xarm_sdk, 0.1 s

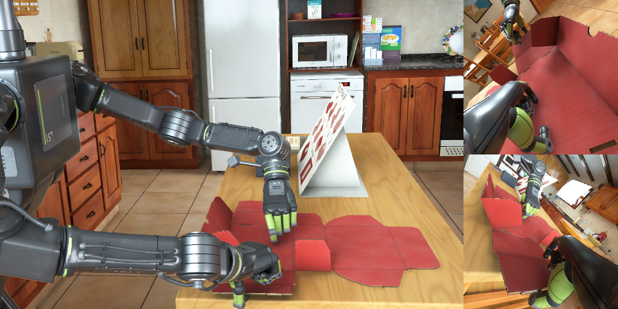R 524 -229 27, 21 32 -92, 51 77 38, 29, tips 16 17 107, 16 77 108, 6 43 74, -10 40 66, -22 39 60. L 561 47 -1, 2 -1 -100, -2 100 -1, 29, tips 15 -17 107, 16 -78 107, 6 -44 75, -10 -40 66, -21 -39 60. Base. Camera 545 -1081 518, -6 96 -27, 100 5 -4
right.set_servo_cartesian([523.9, -229.0, 27.1, 157.5, -0.3, 146.7])
right.set_gripper_position(253)
right.move_thumb(16.0, 16.7, 106.6)
right.move_index(16.1, 77.1, 107.6)
right.move_middle(6.1, 43.3, 74.2)
right.move_ring(-9.8, 39.7, 66.1)
right.move_little(-21.6, 38.9, 59.7)
left.set_servo_cartesian([560.9, 47.3, -0.9, -179.6, 1.2, -179.0])
left.set_gripper_position(258)
left.move_thumb(15.4, -16.5, 106.8)
left.move_index(15.9, -77.9, 107.4)
left.move_middle(6.0, -43.5, 74.6)
left.move_ring(-9.9, -40.2, 65.9)
left.move_little(-21.1, -38.7, 59.9)
base.move(0.0, 0.0, 0.0)

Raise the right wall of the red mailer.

right.set_servo_cartesian([525.5, -218.4, 56.7, 154.4, -0.4, 146.7])
right.set_gripper_position(256)
right.move_thumb(16.5, 15.9, 106.7)
right.move_index(16.0, 77.6, 107.9)
right.move_middle(6.1, 43.3, 74.3)
right.move_little(-21.4, 38.9, 59.8)
left.set_servo_cartesian([558.4, 48.2, -19.1, -179.6, 0.4, -179.4])
left.set_gripper_position(276)
left.move_thumb(13.4, -15.3, 108.9)
left.move_index(15.9, -78.8, 109.4)
left.move_middle(6.1, -43.5, 74.5)
left.move_ring(-10.0, -40.4, 66.4)
left.move_little(-20.9, -38.7, 59.9)
base.move(0.0, -0.1, 0.0)
